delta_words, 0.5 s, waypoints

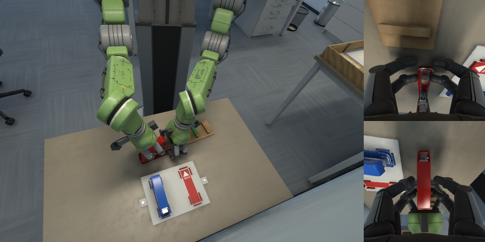R -36 589 307, 28 95 16, -49 0 87, 38, tips 18 -27 147, 18 27 146, -18 26 146, -18 -27 147. L 25 664 340, -20 97 -11, 49 0 -87, 23, tips 18 20 130, 18 -19 131, -18 -19 130, -18 19 130. Base. Camera 669, 9 81 58, 99 -11 0

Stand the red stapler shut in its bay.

R left 5 down 8 near 3 tipaway 5 tipright 8 open 1t500499499i500500500m500501500r500500499 L right 1 down 4 away 1 tipaway 0 open 1t500499499i500500500m500496503r500505503 B500500500
